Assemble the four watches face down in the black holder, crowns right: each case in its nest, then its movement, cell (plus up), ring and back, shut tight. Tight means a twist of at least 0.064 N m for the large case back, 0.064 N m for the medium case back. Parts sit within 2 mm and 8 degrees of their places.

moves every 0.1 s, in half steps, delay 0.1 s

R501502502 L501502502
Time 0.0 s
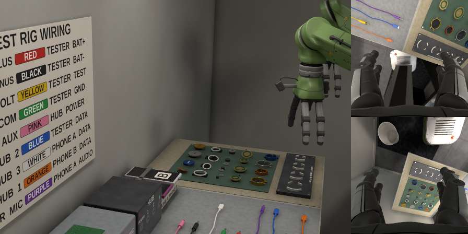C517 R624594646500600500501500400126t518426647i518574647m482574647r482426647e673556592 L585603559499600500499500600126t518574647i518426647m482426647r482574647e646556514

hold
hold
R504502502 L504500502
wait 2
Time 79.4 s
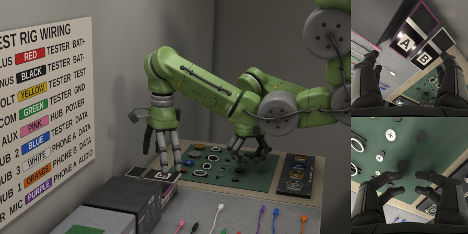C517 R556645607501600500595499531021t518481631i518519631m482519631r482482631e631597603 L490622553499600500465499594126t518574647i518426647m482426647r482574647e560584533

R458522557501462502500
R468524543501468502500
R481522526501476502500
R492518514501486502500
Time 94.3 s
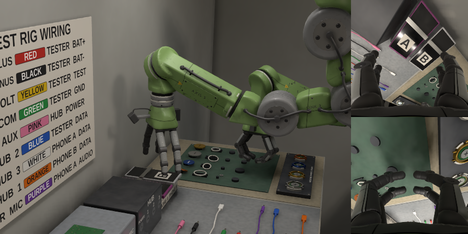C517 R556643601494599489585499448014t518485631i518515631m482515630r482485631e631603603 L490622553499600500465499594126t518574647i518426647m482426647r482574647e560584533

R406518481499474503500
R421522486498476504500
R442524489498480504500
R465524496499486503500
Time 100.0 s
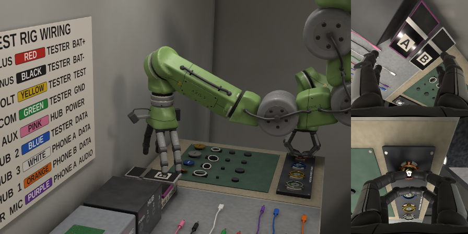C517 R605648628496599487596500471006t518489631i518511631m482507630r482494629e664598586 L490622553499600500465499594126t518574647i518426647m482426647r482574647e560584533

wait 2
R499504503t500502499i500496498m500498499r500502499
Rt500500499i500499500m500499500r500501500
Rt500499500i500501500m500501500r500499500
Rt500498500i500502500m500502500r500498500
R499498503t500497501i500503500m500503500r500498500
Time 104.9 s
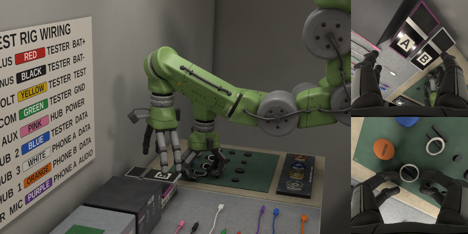C517 R521652596500600500594500533039t518473630i518528630m482527631r482472631e598593600 L490622553499600500465499594126t518574647i518426647m482426647r482574647e560584533

Rt500503500i500495500m500495500r500505500
Rt500497500i500500501m500499500r500501500
Rt500500499i500497499m500497499r500503499
Rt500501499i500495498m500496498r500504498
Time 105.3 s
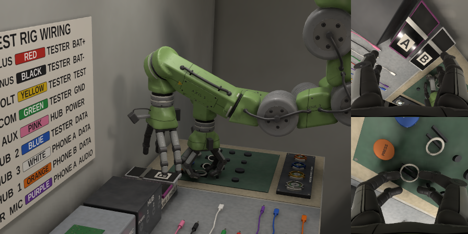C517 R521652596500600500594500533034t518475631i518525631m482523631r482477631e598593600 L490622553499600500465499594126t518574647i518426647m482426647r482574647e560584533

R499496503t500504499i500494498m500494498r500506498
R501488502t500504499i500494499
R511480498t500505498
R525476494i500493498m500498500r500502500
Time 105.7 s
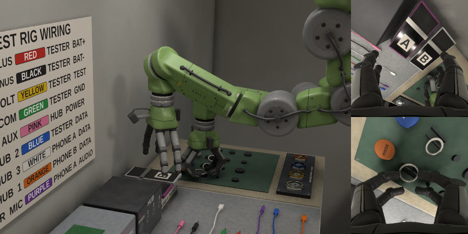C517 R522650596500600500595500533033t518475631i518524631m482518629r482482629e599593599 L490622553499600500465499594126t518574647i518426647m482426647r482574647e560583533

R544478487
R563482480t500504499
R580486474i500494497r500499500
R590488470t500503499i500495498m500502501r500498501
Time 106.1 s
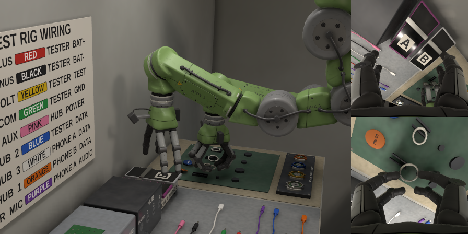C517 R530646593499600500594501533032t518475631i518524631m482516629r482484629e607595599 L490622553499600500465499594126t518574647i518426647m482426647r482574647e560583533

R595494467i500496498
R598498468t500502499i500496499m500503501r500498501
R598500468i500497499r500498501
R598502465
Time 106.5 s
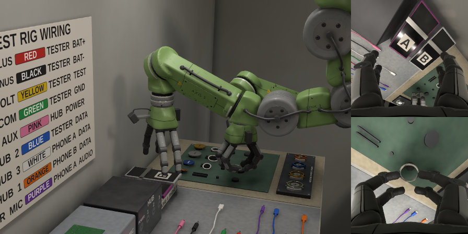C517 R552643585499600500594501533032t518475631i518524631m482518630r482482630e629599598 L490622553499600500465499594126t518574647i518426647m482426647r482574647e560583533

R597506466m500501500
R598510468r500499500
R594512470m500501500
R590514470
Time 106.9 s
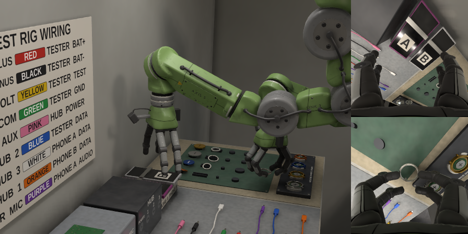C517 R573644578499600500594501533032t518475631i518524631m482519630r482480630e647601601 L490622553499600500465499594126t518574647i518426647m482426647r482574647e560583533

R574516475t500503499i500495498m500499499r500501499
R557520481t500504499i500494498m500497499r500503499
R536520490i500493497r500504498
R520518495m500497499r500503499
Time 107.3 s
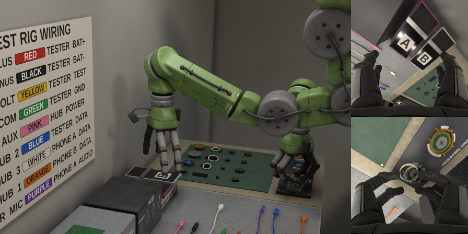C517 R587647573499600500594501533032t518475631i518524631m482518629r482481629e656602605 L490622553499600500465499594126t518574647i518426647m482426647r482574647e560584533

R509512499t500504498
Ri500495498m500501500r500499501
Rt500503498r500498501
Ri500496499m500502501r500497501
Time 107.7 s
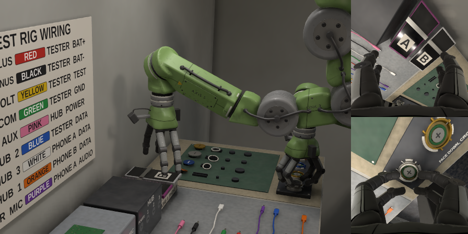C517 R589648572500600500595500533032t518475631i518524631m482517629r482483629e656603606 L490622553499600500465499594126t518574647i518426647m482426647r482574647e560584533

Rt500502499i500497499m500502501
R501504502m500502501r500498501
R501506502
R500508500
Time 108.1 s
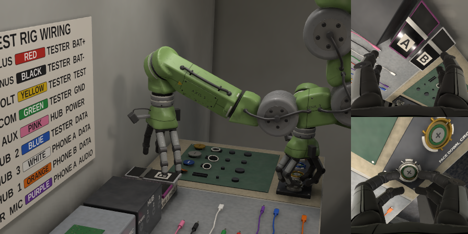C517 R589648572500600500594500533032t518475631i518524631m482519630r482481630e656603606 L490622553499600500465499594126t518574647i518426647m482426647r482574647e560584533

Rr500499500
R499506503
hold
Rt500503499i500495498m500498499r500502499
